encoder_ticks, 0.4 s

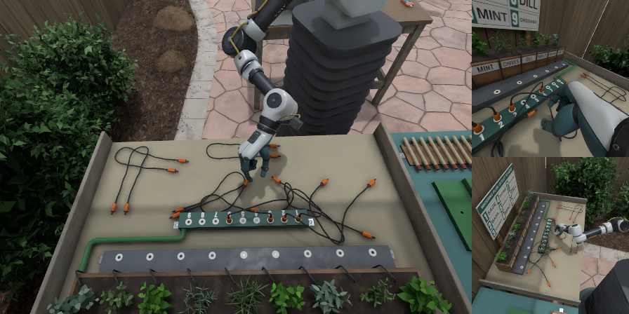R joints -17 48 106 -5 -69 115, 398 -541 115, 46 -6 -89, 11 -99 13, 15, tips 15 26 124, 15 68 125, 7 44 74, -10 40 66, -22 39 59. Torso joints 455. Base. Camera 729 -700 758, -54 16 -83, 34 94 -4
1854,2592,3253,1991,1265,3361,15,15,26,124,15,68,125,7,44,74,-10,40,66,-22,39,59,455,0,0,2048

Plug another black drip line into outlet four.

1889,2587,3286,2172,1337,3030,15,16,26,124,15,69,125,7,44,74,-10,40,66,-21,39,59,455,0,0,2048
